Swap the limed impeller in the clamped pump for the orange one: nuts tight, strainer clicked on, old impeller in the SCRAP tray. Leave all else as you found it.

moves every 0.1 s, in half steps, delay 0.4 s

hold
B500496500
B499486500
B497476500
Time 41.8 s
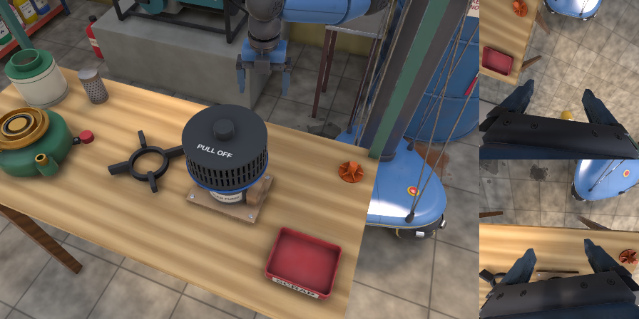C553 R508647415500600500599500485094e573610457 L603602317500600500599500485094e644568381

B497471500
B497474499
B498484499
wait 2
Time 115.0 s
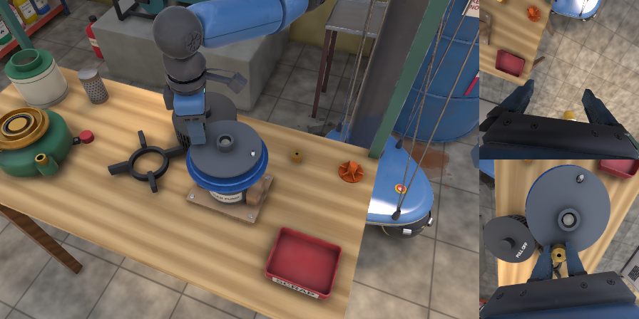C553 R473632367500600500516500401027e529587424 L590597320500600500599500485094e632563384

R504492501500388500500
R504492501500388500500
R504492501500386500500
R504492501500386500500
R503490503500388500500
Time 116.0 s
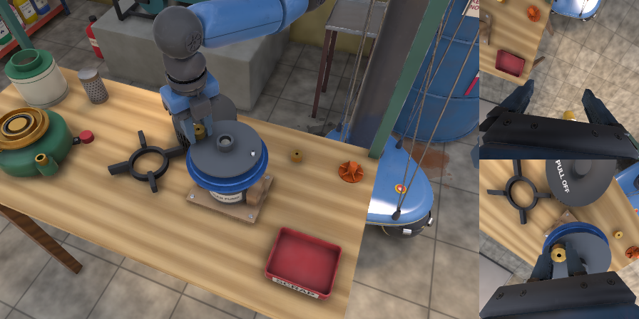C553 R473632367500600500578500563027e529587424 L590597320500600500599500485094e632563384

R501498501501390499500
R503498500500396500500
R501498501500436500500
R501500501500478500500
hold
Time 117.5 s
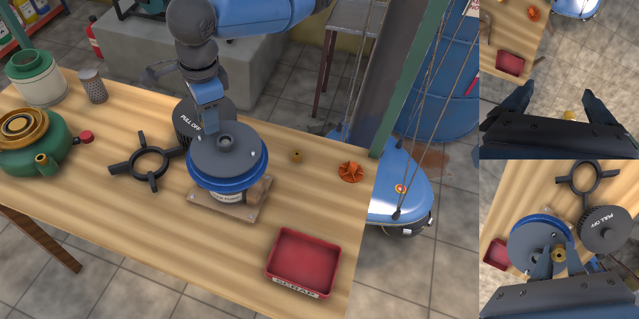C553 R480629373499600500467500594027e532590428 L590597320500600500599500485094e632563384

R570542557500606492500
R561558549504604490500
R549572541507604490500
R538584533505606491500
R528592523503606497500
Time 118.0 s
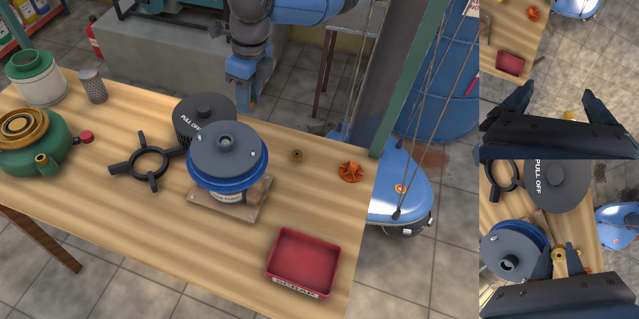C553 R500634390496600495561506579027e551603446 L590597320500600500599500485094e632563384

R519596515500608500500
R512596511500606500500
R507580507500588500500
R503562503500566500500
R501540501499538501500
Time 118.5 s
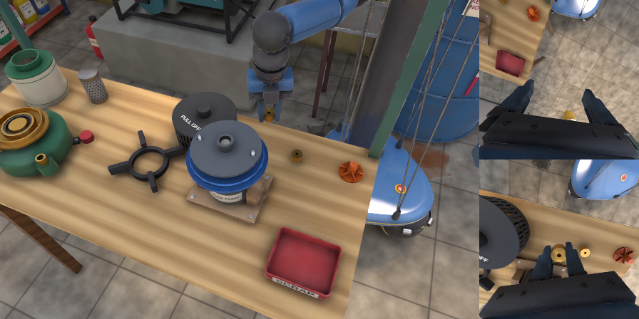C553 R512656399500600501600500492027e562606458 L590597320500600500599500485094e632563384

R500522500499514501514
R501508501500502500500
R500500500
hold
hold
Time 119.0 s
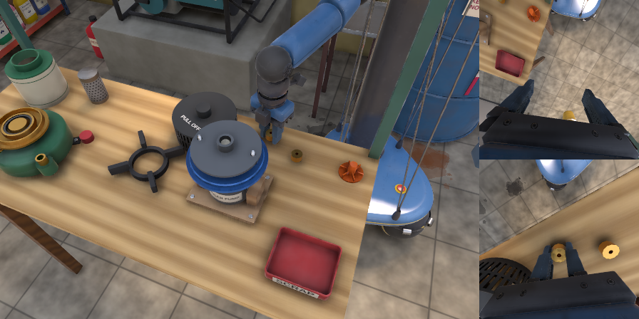C553 R513673400500600500577500436027e564606461 L590597320500600500599500485094e632563384

hold
R500478500
R500452500500500500508
R499432499
R497420494500498500500
R491412486
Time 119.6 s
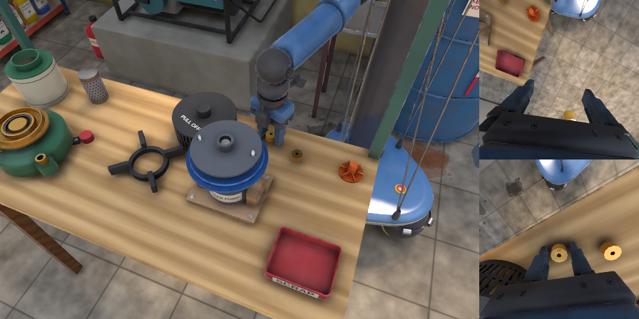C553 R513674400500600500576500435041e564606460 L590597320500600500599500485094e632563384

R484410476
R476414467501498499500
R470420456500498500500
R463432443497498503500
R457442435495498506500
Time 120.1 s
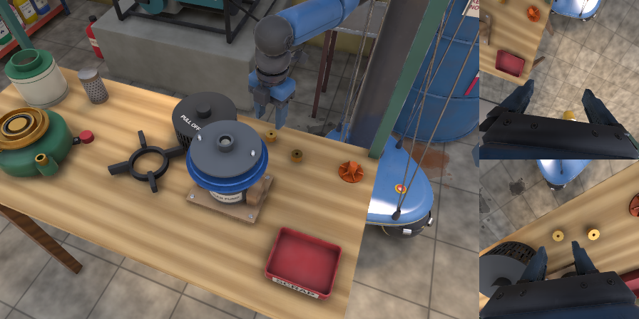C553 R512656398500600500577500436049e563606459 L590597320500600500599500485094e632563384

R451452429495498506500
R448460427
R450468425503498497500
R451478426507498493500
R456490436
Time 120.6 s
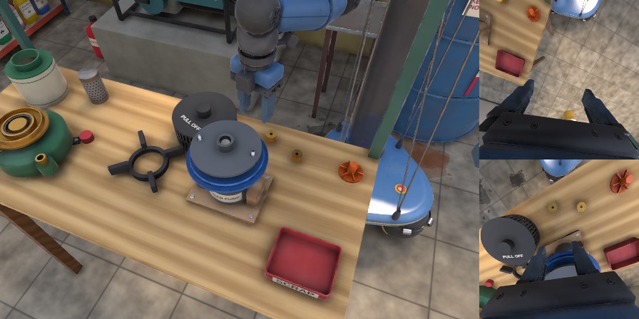C553 R502634383497600497578500437049e552602445 L590597320500600500599500485094e632563384

R466500451
R484512474
R496520493
R501522501
R501520501
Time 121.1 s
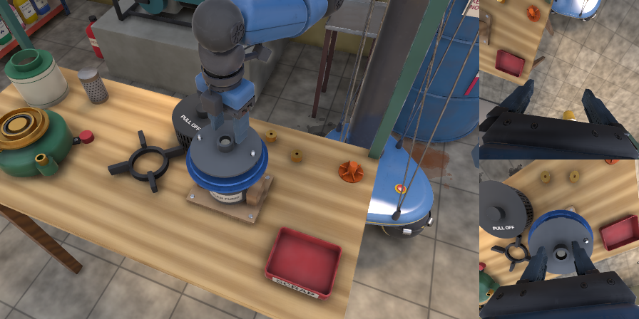C553 R488628364500600500579500438049e537591426 L590597320500600500599500485094e632563384

R501512501
hold
hold
R500500500500500500460
R501500501500500500460
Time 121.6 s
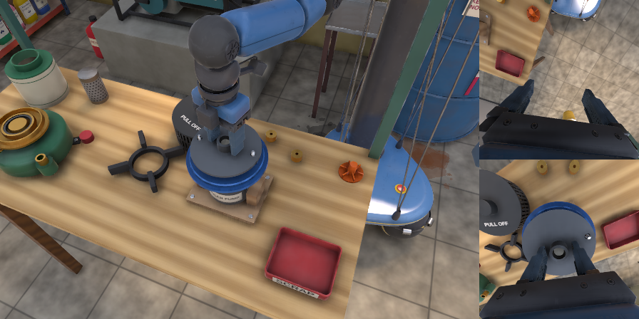C553 R487633362500600500579500438049e535590424 L590597320500600500599500485094e632563384

R501498501500500500460
R499500501500500500460
R500500500500500500467
hold
hold
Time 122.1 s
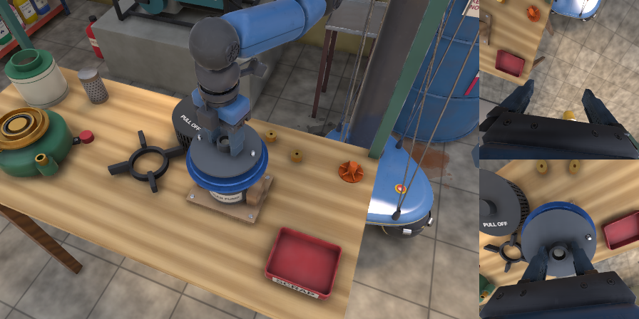C553 R487634362500600500579500438039e536590424 L590597320500600500599500485094e632563384

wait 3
R500478500
R504460498500498500500
R528460494500496500500
R559472487500492500500
R584482481496488504500
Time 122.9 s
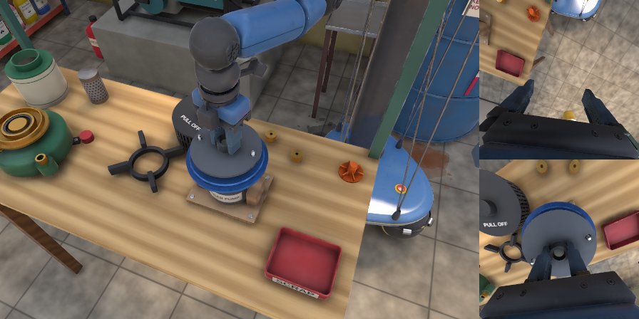C553 R487633362500600500579500438032e536590424 L590597320500600500599500485094e632563384

R600488476492486506500
R604496474492486503500
R601504477496486502500
R593526480504486496500
R584550483511486494500
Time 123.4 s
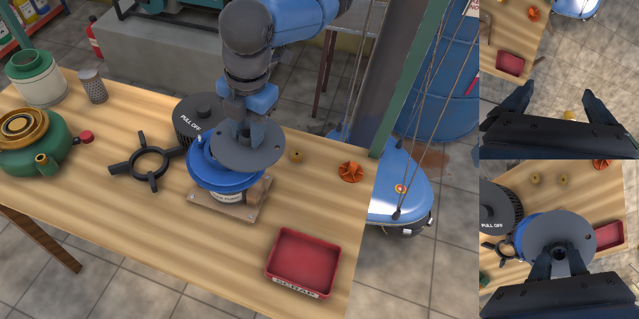C553 R501626358498600497583500444032e541592424 L590597320500600500599500485094e632563384

R568574487510486495500
R552588489503486497500
R537596493499486499500
R525600496497486500500
R516602498499486501500
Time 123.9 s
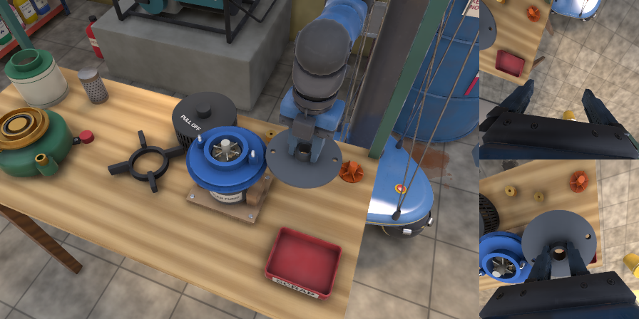C553 R527633353499600500590500456032e553596425 L590597320500600500599500485094e632563384

R510598498500488500500
R504582498499490499500
R500562500497492500500
R499540501
R499522501500498500514
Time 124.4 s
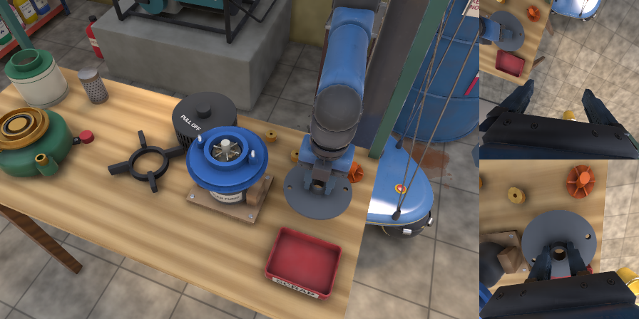C553 R535658351500600500594500467032e557597428 L590597320500600500599500485094e632563384

R500508500
hold
hold
hold
hold
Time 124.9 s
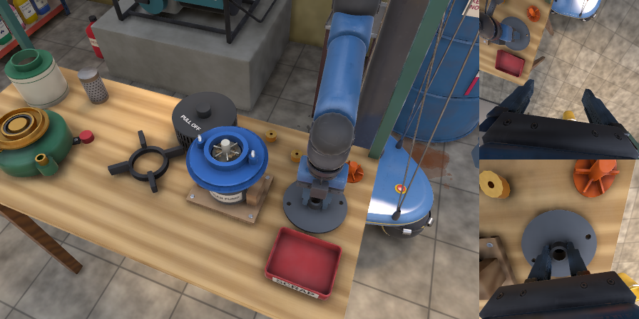C553 R535674351500600500596500473032e556597426 L590597320500600500599500485094e632563384

hold
hold
R499480501
R499458501499500501483
R497434500496506504500
R494416500492512506500
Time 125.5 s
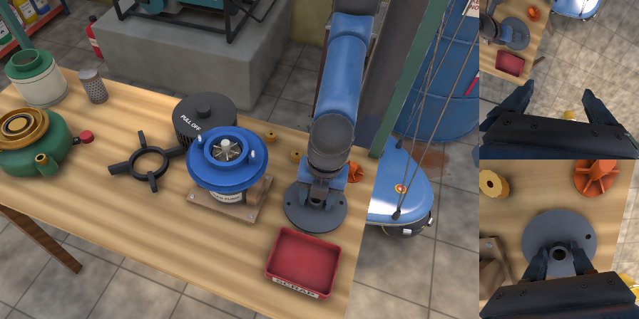C553 R535674351500600500596500473046e556596426 L590597320500600500599500485094e632563384

R483404500490514507500
R470402505490516507500
R456406508489516506500
R444414513489516506500
R430426516487516507500
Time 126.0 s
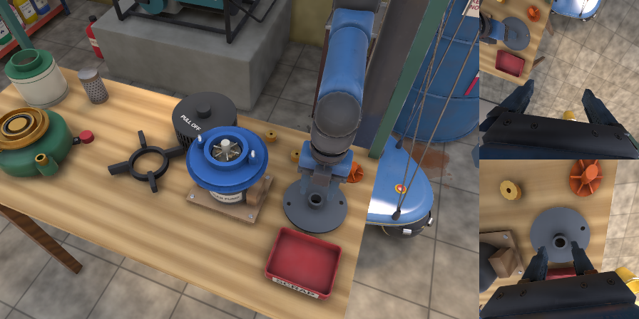C553 R535663351498600497595501470046e558598430 L590597320500600500599500485094e632563384

R417440518487516507500
R409454521489516506500
R402466523487514507500
R399480523487514507500
R402490523487516505500
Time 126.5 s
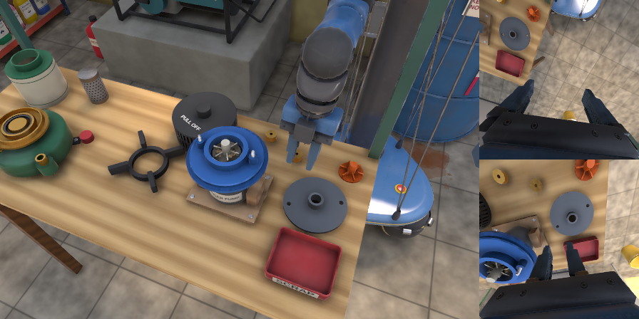C553 R524638353491599487590503456029e555600434 L590597320500600500599500485094e632563384

R417502521487514505500
R437512515490510505500
R468520508
R490526502
R500526500
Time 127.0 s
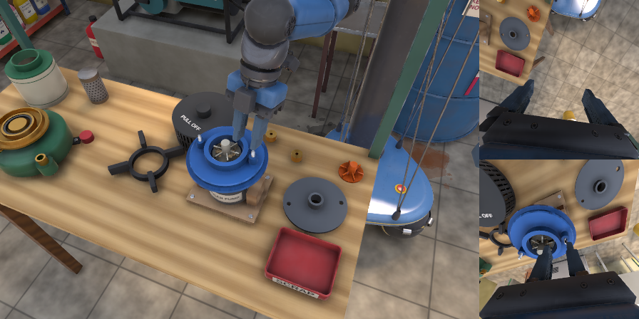C553 R495628359482596476582501442029e548599436 L590597320500600500599500485094e632563384

R503524500
R501514501
hold
hold
R500500500500500500471
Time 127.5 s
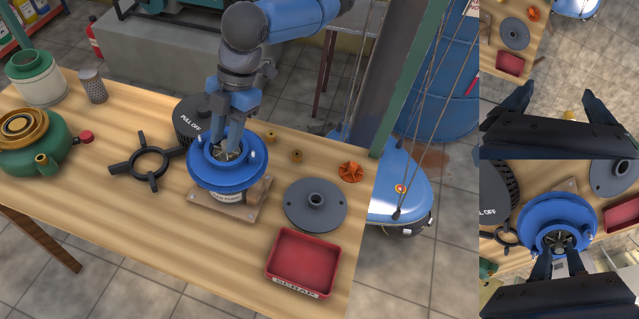C553 R486634361479594473579500439029e546599438 L590597320500600500599500485094e632563384

hold
hold
hold
R501498501
hold
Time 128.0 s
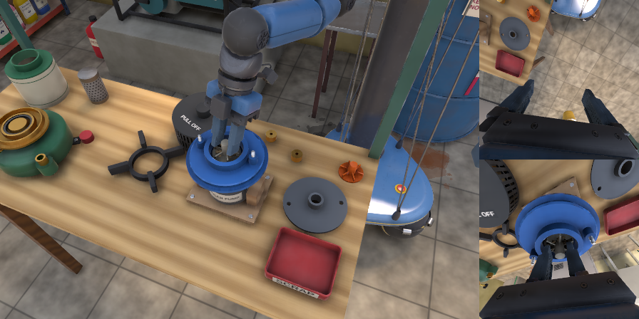C553 R486636361479594473579500439029e547599438 L590597320500600500599500485094e632563384

hold
hold
R500486500
R500476500
R500468500
R501464501
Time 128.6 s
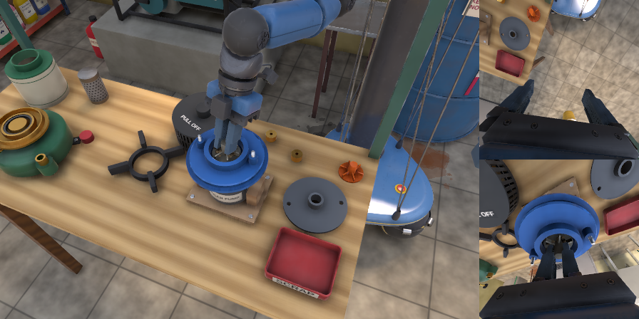C553 R487636361479594473579500439016e547600438 L590597320500600500599500485094e632563384

R501460501
R501462501
R501476501
R500494500
hold
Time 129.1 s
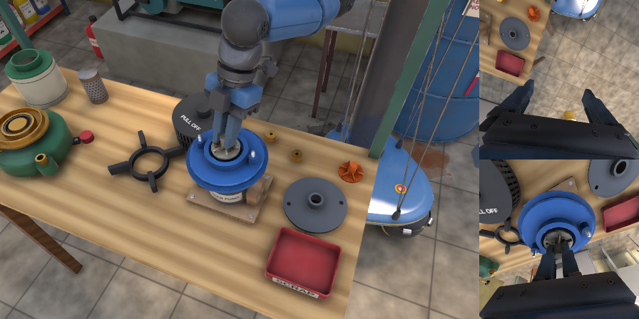C553 R486630361479594473579500439016e546599437 L590597320500600500599500485094e632563384

hold
R515496484500498500500
R530492465500494500500
R548494443500490500500
R563502425500488500500
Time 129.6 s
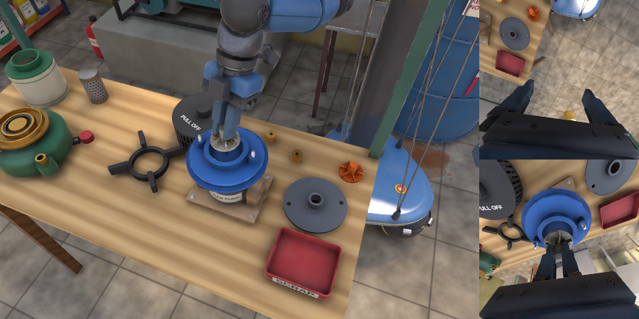C553 R487625361479594473579500439016e545598436 L590597320500600500599500485094e632563384

R568512416500486500500
R568518416500486500500
R566528419499486499500
R564538423499486499500
R560552430500486500500
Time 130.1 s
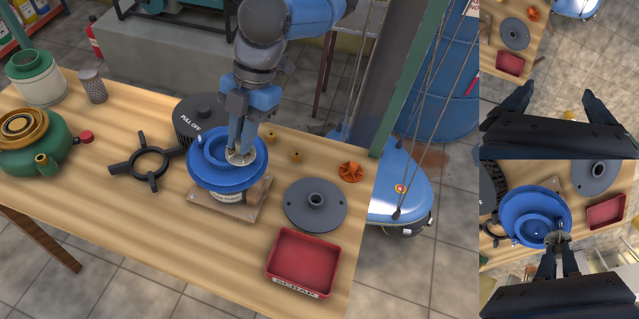C553 R496625350481594472583500444016e547596430 L590597320500600500599500485094e632563384

R555564436500484500500
R545580446499484499500
R536592457497486500500
R526598470497486500500
R516598480499486499500
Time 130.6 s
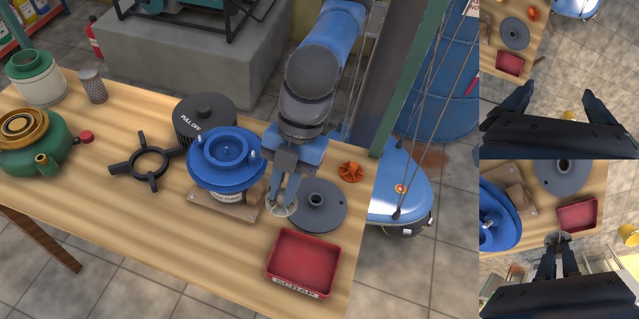C553 R514634328485594471589501455016e551592419 L590597320500600500599500485094e632563384

R510586490500488500500
R503566497499492501500
R500546500
R499528501499498499514
R500512503
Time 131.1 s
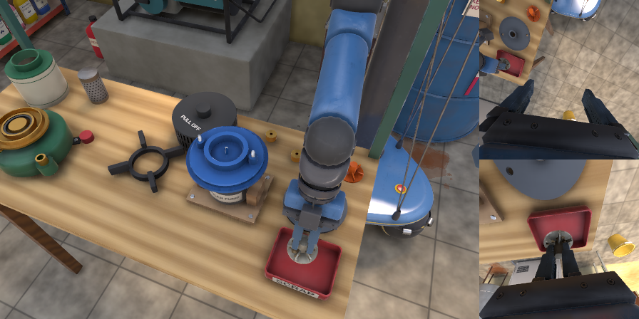C553 R523659316490594468595500468016e551586410 L590597320500600500599500485094e632563384

R500502503500500500500
hold
hold
hold
hold
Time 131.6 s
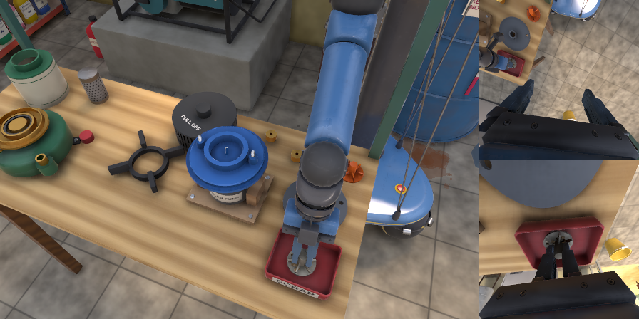C553 R524670316491594467596500472016e550581405 L590597320500600500599500485094e632563384

hold
R500472500
R503446506501496501507
R518452528509468505500
R536472556516436512500
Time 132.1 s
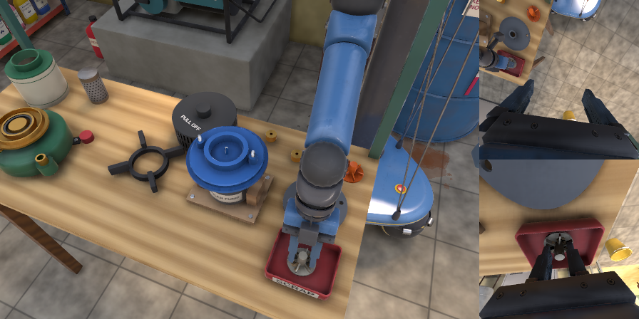C553 R524671316491594467596500472030e550581405 L590597320500600500599500485094e632563384

R547488572520418514500
R553496581520410514500
R556500583519406509500
R555502585519406507500
R553502583516406504500
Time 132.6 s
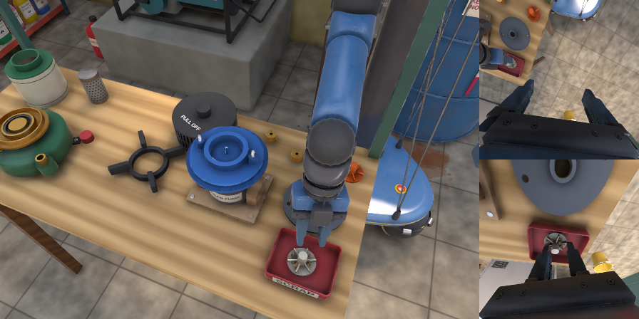C553 R528662322494596471600505496031e553589414 L590597320500600500599500485094e632563384

R555504585513406501500
R555504585511406497500
R555502585510406495500
R555502582507408493500
R550506575507414490500
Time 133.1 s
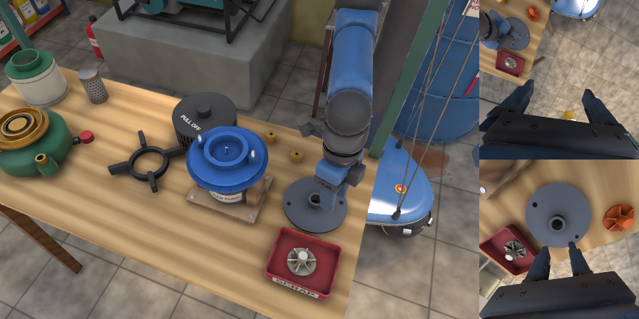C553 R544661347505599488560507580037e559599430 L590597320500600500599500485094e632563384

R538508558504432490500
R527506539501452493500
R513504521501476496500
hold
hold
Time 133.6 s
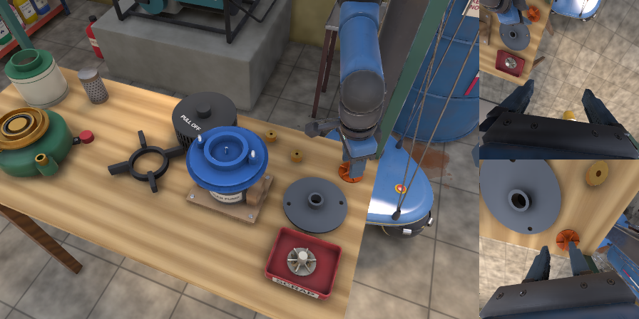C553 R558662368514599503481500598037e564603444 L590597320500600500599500485094e632563384

R500500500500500500500
hold
hold
R499516501
R499532501
R497536503
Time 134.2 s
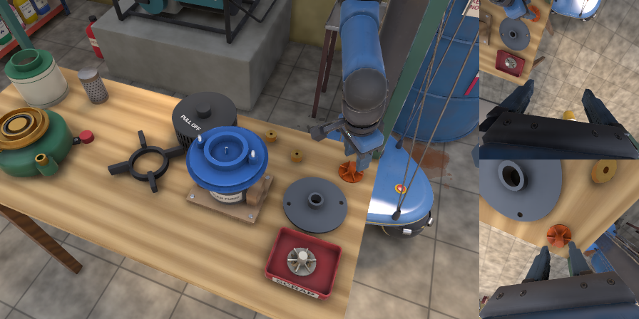C553 R560663372516599506465500594037e564604447 L590597320500600500599500485094e632563384

R499532501
R499520501
hold
hold
R501498501500500500463
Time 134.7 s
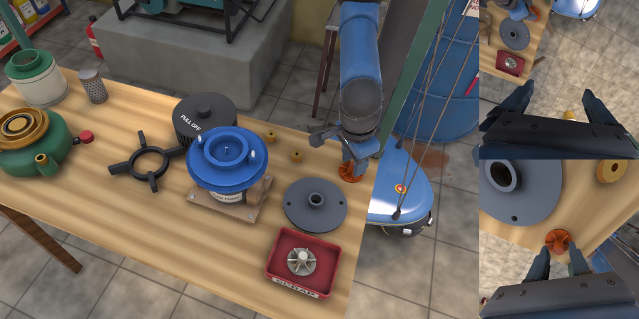C553 R560670372516598506465500594037e564604447 L590597320500600500599500485094e632563384

hold
hold
hold
hold
hold
hold
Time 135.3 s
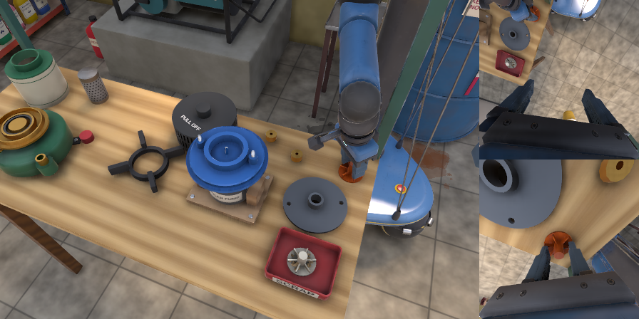C553 R560671372516598506465500594037e564604447 L590597320500600500599500485094e632563384

hold
R500488500
R497474500500504500500
R483452498502528504500
R466434495504554507500
R447426492505570510500
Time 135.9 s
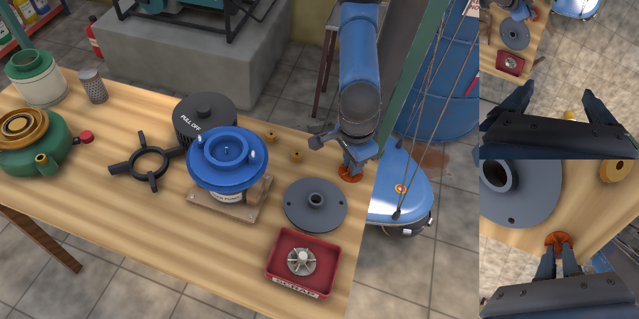C553 R560671372516598506465500594017e564604447 L590597320500600500599500485094e632563384

R430426489506578511500
R420428488505582510500
R418432488502582510500
R415436488500582508500
R413436487499584507500
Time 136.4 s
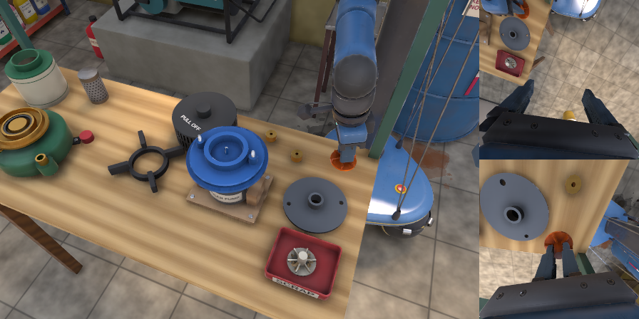C553 R553657371513599503500497600017e563604447 L590597320500600500599500485094e632563384

R413438487496584507500
R412438486493582507500
R409440486492582506500
R408446487490582505500
R405452487490584502500
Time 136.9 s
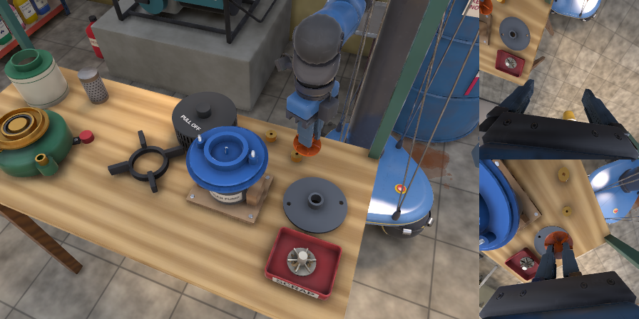C553 R528637367504600496577500564017e557602441 L590597320500600500599500485094e632563384

R402462487493582499500
R405490487494580497500
R416520490491576497500
R447536494490560499500
R480540498492542500500
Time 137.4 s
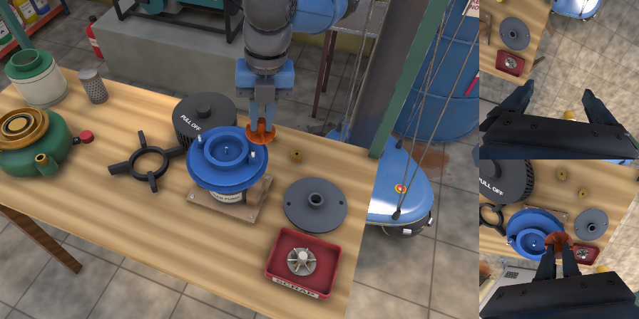C553 R502622364494599488599505491017e547598432 L590597320500600500599500485094e632563384

R497526500496522502500
hold
hold
hold
hold
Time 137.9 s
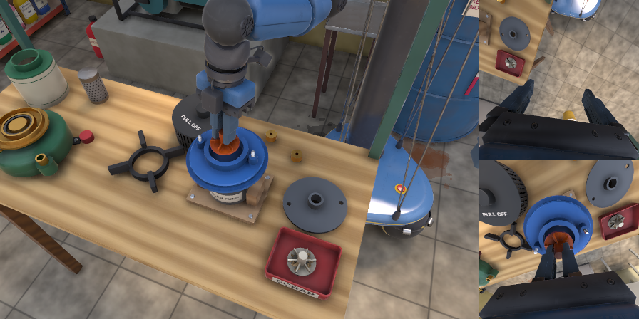C553 R487629362490599486579500439017e540594430 L590597320500600500599500485094e632563384

hold
R501506499
R503512500
R501514501
R500516500
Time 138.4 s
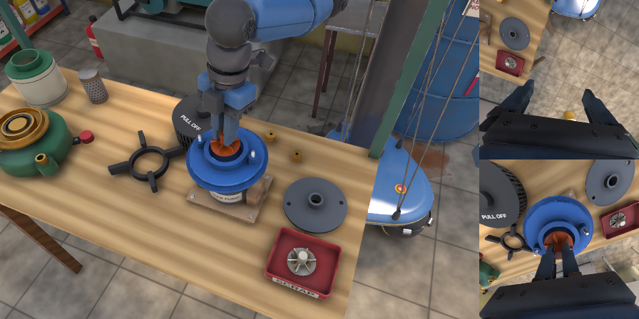C553 R487629362489598486579500438017e540595430 L590597320500600500599500485094e632563384

R500518500
R500522500
R500526500
R500526500501500499500
R500528500
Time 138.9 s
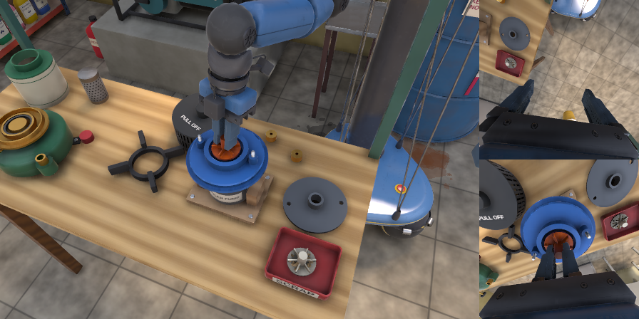C553 R487632362489598486579500439017e541595431 L590597320500600500599500485094e632563384

R501530501
R501540501
R501548501
R501550501
hold
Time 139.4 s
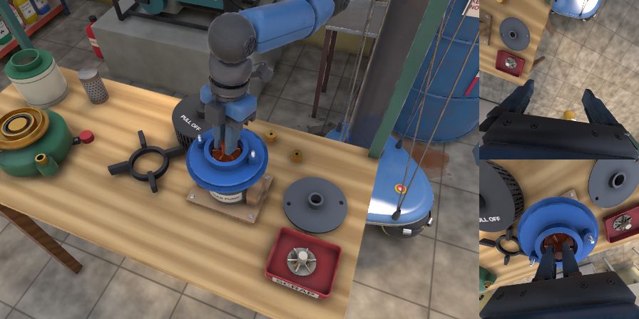C553 R487636362489598486579500439017e541595431 L591597321500600500599500485094e632563384

hold
hold
R501550501
R501554501
hold
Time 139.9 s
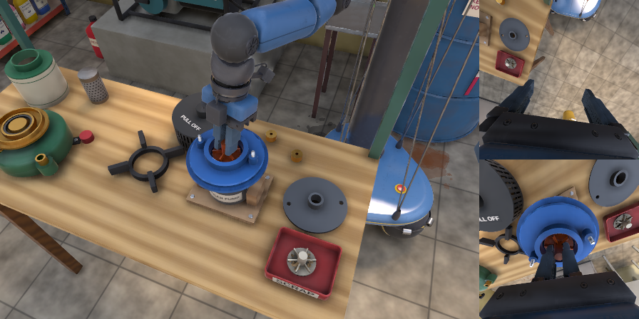C553 R487636362487598484579500438017e541595432 L591597321500600500599500485094e632563384

hold
hold
R501528501
R501506501505500494512
R501500501
hold
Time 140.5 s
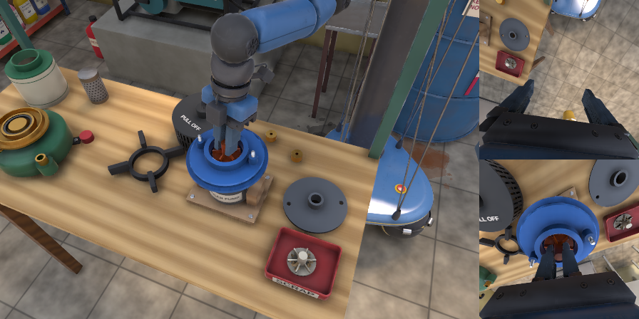C553 R487637362487598484579500438017e541595431 L591597321500600499599500485094e632563384

hold
hold
hold
hold
hold
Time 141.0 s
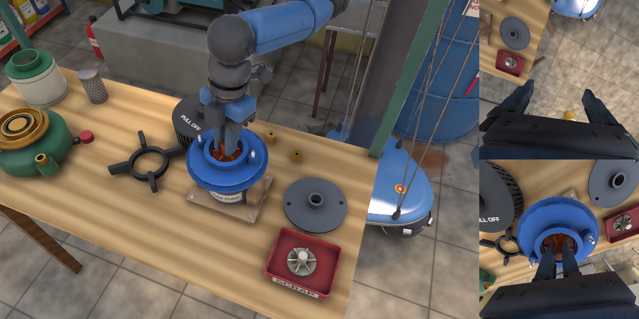C553 R487636361489598486579500439019e541596431 L590597320500600500599500485094e632563384

hold
R500474500
R506450500500500500521
R537454493503494500500
R570476484506488500500
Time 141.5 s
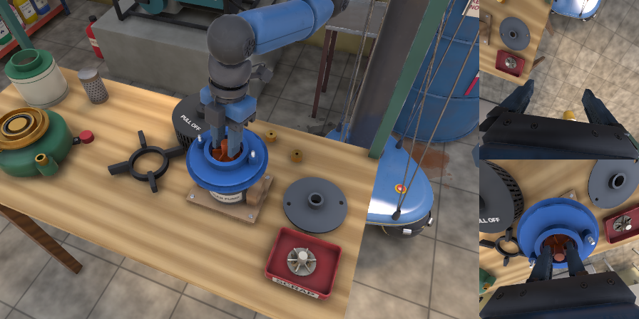C553 R487637362490599486579500439029e541595431 L590597320500600500599500485094e632563384

R593496477507486498500
R603510476508484497500
R603520476507484496500
R600528476507484496500
R593544480507484496500
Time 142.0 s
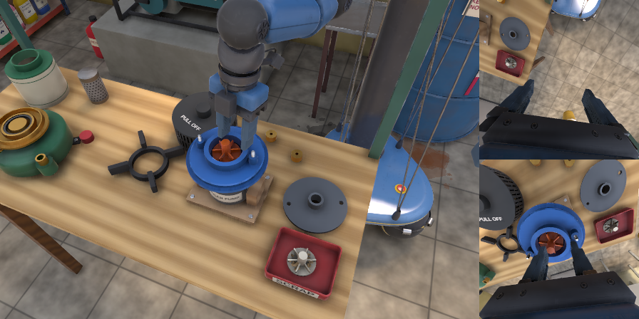C553 R495628360490599488582501442050e543595430 L590597320500600500599500485094e632563384

R583560482506484497500
R568578487506484497500
R552590489505484494500
R535596492505484494500
R521594495504484496500
